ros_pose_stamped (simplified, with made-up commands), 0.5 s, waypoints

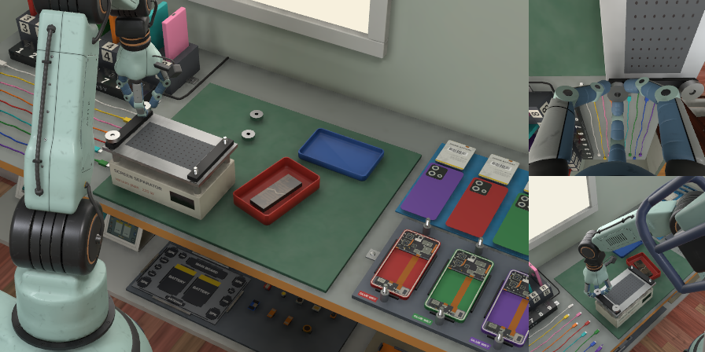R 415 189 144, 1 0 -100, -87 50 -1, 23, tips 0 -18 146, 18 9 145, -17 11 146. Base. Camera -679 -787 1222, 63 40 -66, 52 -85 -2
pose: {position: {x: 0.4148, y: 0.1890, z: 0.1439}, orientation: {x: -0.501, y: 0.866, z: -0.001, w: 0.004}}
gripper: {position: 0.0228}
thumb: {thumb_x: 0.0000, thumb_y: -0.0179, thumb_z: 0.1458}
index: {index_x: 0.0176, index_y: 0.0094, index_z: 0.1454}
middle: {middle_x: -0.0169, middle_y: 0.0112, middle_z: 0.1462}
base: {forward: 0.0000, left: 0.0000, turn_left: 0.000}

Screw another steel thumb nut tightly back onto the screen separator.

pose: {position: {x: 0.4141, y: 0.1888, z: 0.1438}, orientation: {x: -0.011, y: 1.000, z: 0.000, w: 0.005}}
gripper: {position: 0.0081}
thumb: {thumb_x: 0.0000, thumb_y: -0.0074, thumb_z: 0.1410}
index: {index_x: 0.0037, index_y: 0.0031, index_z: 0.1389}
middle: {middle_x: -0.0010, middle_y: 0.0005, middle_z: 0.1376}
base: {forward: 0.0000, left: -0.0001, turn_left: 0.000}
